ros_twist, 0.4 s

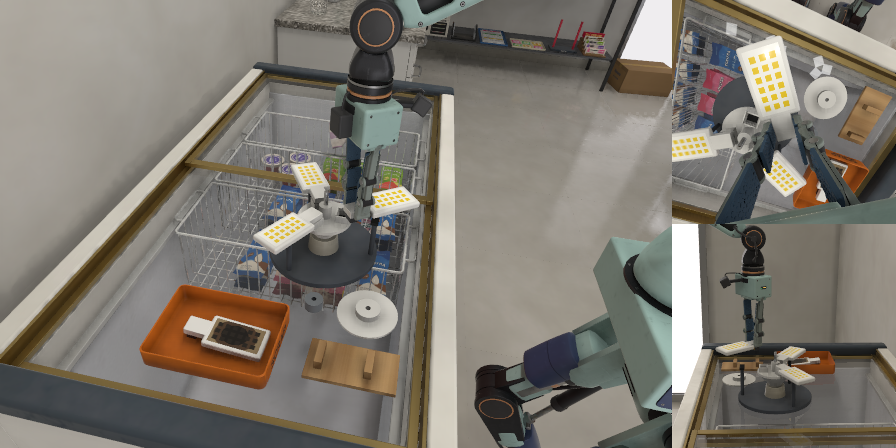R 523 -49 167, 0 0 -100, -59 80 0, 27. Base. Camera 463 568 605, 12 -78 -62, -98 -19 6

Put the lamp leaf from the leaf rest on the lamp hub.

twist: {linear: {x: 0.048, y: -0.108, z: -0.041}, angular: {x: 0.00, y: -0.01, z: -1.37}}
gripper: {position: 0.018}
cmd_vel: {linear: {x: 0.000, y: 0.000}, angular: {z: 0.000}}
